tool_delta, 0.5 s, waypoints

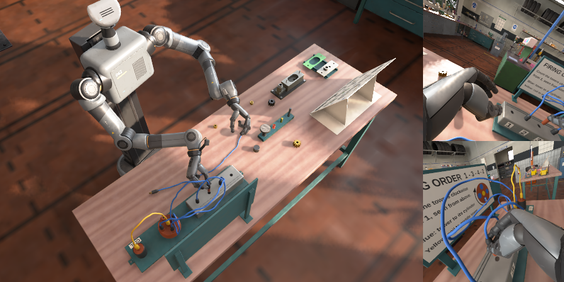R -59 1270 607, 60 61 -51, -63 -3 -77, 8, tips 14 32 124, 24 57 126, 6 55 125, -14 43 56. L 90 1225 864, -29 47 -84, -95 -1 32, 27, tips 17 -25 124, 25 -69 125, 6 -69 125, -13 -41 67. Base. Camera 2282, -2 83 55, 100 3 0

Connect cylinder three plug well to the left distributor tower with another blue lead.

R493500504500500500492t505521494i499487495m500492496r500500500 L500500500500500500499t500501500i500500500m500501500r500500499 B500500500
